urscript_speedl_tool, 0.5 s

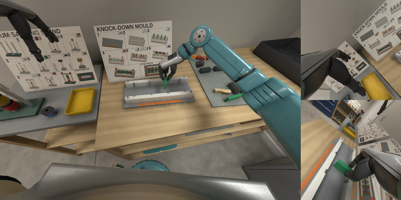R 77 362 386, -1 100 0, -99 -1 11, 1, tips 15 35 124, 16 56 126, 6 45 63. L -337 171 328, 0 100 0, 18 0 -98, 96, tips 15 12 123, 21 -106 124, 4 -106 125. Base. Camera 1292, 0 82 57, 100 0 0

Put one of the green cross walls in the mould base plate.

speedl(in_tool([0.038, 0.133, 0.012, 0.01, 0.01, -0.39]), a=5) # right
rq_move(255) # right
set_thumb([0.000, 0.000, 0.000]) # right
set_index([0.000, 0.000, 0.000]) # right
set_middle([0.000, 0.000, 0.000]) # right
speedl(in_tool([0.000, 0.000, 0.000, 0.00, 0.00, 0.00]), a=5) # left
rq_move(0) # left
set_thumb([0.000, 0.000, 0.000]) # left
set_index([0.000, 0.000, 0.000]) # left
set_middle([0.000, 0.000, 0.000]) # left
set_base([0.000, 0.000, 0.000])
